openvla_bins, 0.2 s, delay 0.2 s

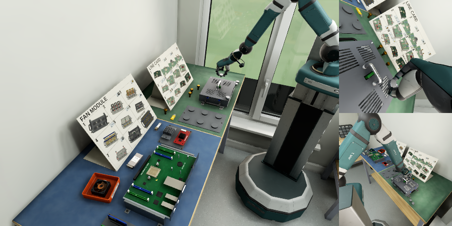R 343 -254 1480, 6 63 78, -97 -14 18, 10, tips 15 29 124, 15 64 125, 7 45 64. Base. Camera 832, 0 -79 -62

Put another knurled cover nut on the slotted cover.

98 143 108 128 117 119 0 128 128 128 128 128 128 128 128 128 128 128 128
